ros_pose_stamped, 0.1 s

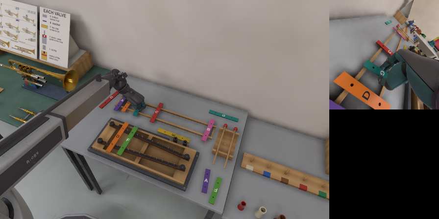R 788 201 23, 0 0 -100, 40 -92 0, 18, tips 14 31 121, 23 63 123, 6 65 122, -8 30 72, -16 30 62. Base. Camera 263 -474 1000, 48 43 -76, 68 -74 1
pose: {position: {x: 0.7883, y: 0.2014, z: 0.0227}, orientation: {x: -0.979, y: -0.203, z: 0.001, w: 0.001}}
gripper: {position: 0.0181}
thumb: {thumb_x: 0.0141, thumb_y: 0.0311, thumb_z: 0.1213}
index: {index_x: 0.0234, index_y: 0.0634, index_z: 0.1229}
middle: {middle_x: 0.0059, middle_y: 0.0649, middle_z: 0.1219}
ring: {ring_x: -0.0083, ring_y: 0.0295, ring_z: 0.0719}
little: {little_x: -0.0164, little_y: 0.0302, little_z: 0.0622}
base: {forward: 0.0000, left: 0.0000, turn_left: 0.000}

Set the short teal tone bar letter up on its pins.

pose: {position: {x: 0.7883, y: 0.2013, z: 0.0229}, orientation: {x: -0.979, y: -0.203, z: 0.001, w: 0.001}}
gripper: {position: 0.0034}
thumb: {thumb_x: 0.0173, thumb_y: 0.0482, thumb_z: 0.1150}
index: {index_x: 0.0220, index_y: 0.0530, index_z: 0.1199}
middle: {middle_x: 0.0063, middle_y: 0.0583, middle_z: 0.1194}
ring: {ring_x: -0.0083, ring_y: 0.0284, ring_z: 0.0673}
little: {little_x: -0.0154, little_y: 0.0298, little_z: 0.0594}
base: {forward: 0.0000, left: -0.0001, turn_left: 0.000}
